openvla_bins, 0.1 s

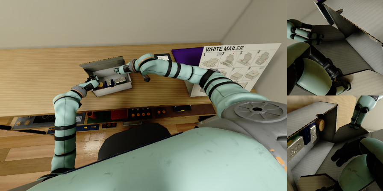R -117 -153 560, -25 -33 91, -95 26 -16, 54, tips 13 4 105, 17 70 105, 3 70 105. L -280 -106 532, -31 -70 64, -95 27 -16, 0, tips 16 -22 104, 17 -32 101, 4 -30 101. Base. Head -17 58. Camera 1413, 2 -47 -88

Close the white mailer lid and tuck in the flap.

128 128 128 128 128 128 161 128 128 128 128 128 128 128 128 128 128 128 128 128 128 128 0 127 129 129 128 128 128 128 128 128 128 128 128 128 128
